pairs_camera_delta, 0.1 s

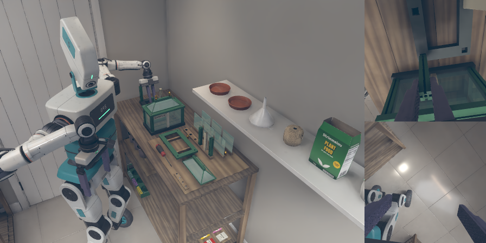R -331 231 1118, 0 83 56, -32 53 -79, 128. L -210 -148 2037, 16 94 29, 88 -27 40, 20. Base. Camera 1159, 0 -83 -56

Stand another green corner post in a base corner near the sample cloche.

R: position x=+0 y=+0 z=+0 | L: position x=+0 y=+3 z=+2 rotation rx=+0.1 ry=+0.1 rz=+0.0 grip=-19 | base forward=+0 left=+0 turn_left=+0.0
